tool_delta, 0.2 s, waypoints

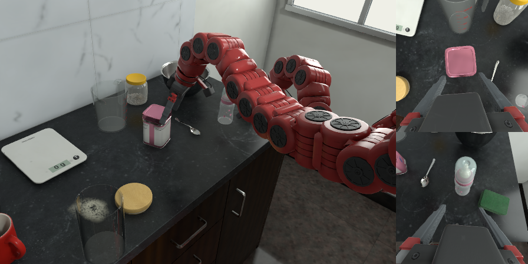R 224 644 1048, -36 87 35, 70 -1 72, 80. L -41 611 945, -30 95 13, 38 0 93, 80. Camera 735, 5 58 81, 100 -8 0

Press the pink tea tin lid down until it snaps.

R500500500500500500500 L508500486501500500496
